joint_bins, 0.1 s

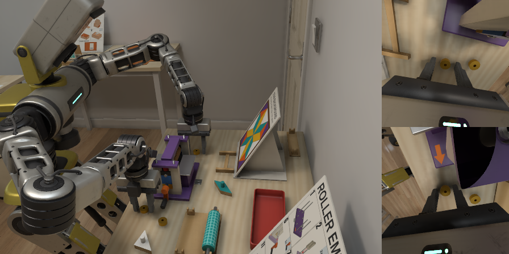R joints 91 56 -107 133 80 -78 -4, 308 -185 818, 0 0 -100, 99 -14 0, 36. L joints 102 26 -118 96 99 -67 -32, 450 101 818, 0 0 -100, -99 14 0, 46. Torso joints 336. Base. Camera 535 -863 1456, -9 87 -49, 100 5 -8

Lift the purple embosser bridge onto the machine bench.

128 128 128 128 128 128 128 83 131 129 131 129 131 124 127 106 128 128 128 128
